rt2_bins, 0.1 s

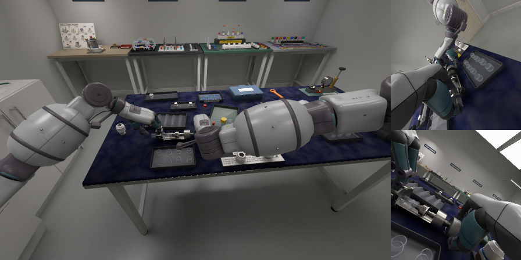R 785 -35 36, 46 0 -89, 89 0 46, 31, tips 22 23 152, 21 94 155, 9 56 79. L 769 181 60, 27 -12 -95, -1 99 -13, 17, tips 21 -32 153, 23 -85 155, 9 -55 93. Base. Head -1 40. Camera 251 -3 506, 77 -2 -64, -2 -100 0

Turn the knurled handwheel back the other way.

0 129 128 128 128 152 128 178 128 127 128 128 129 128 128 128 128 128 128 128 128 128 128 223 128 128 128 128 128 128 128 128 128 128 128 128 128 128
